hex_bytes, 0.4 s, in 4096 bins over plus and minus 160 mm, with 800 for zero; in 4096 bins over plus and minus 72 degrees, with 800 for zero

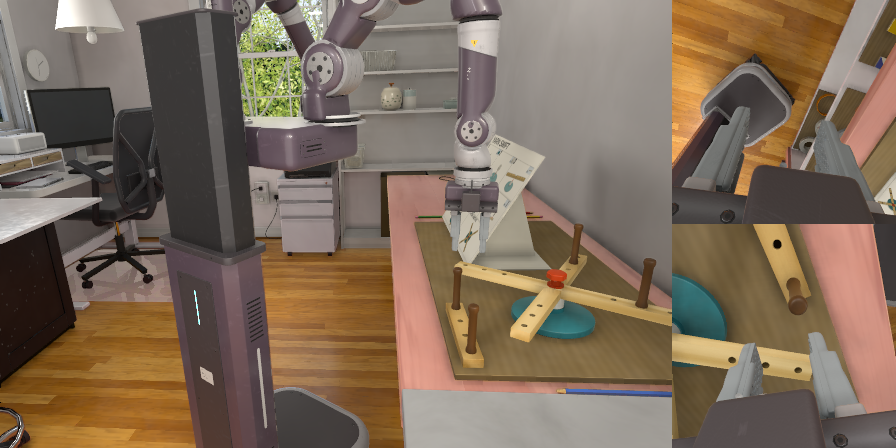R 251 314 836, 0 100 0, -95 0 30, 41. L -69 160 1504, 0 100 0, 100 0 4, 56. Base. Camera 472, -1 30 95, 100 4 0

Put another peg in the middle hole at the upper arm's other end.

8038057FE80080080090D7FD7F97FE8008008006788D98D878B
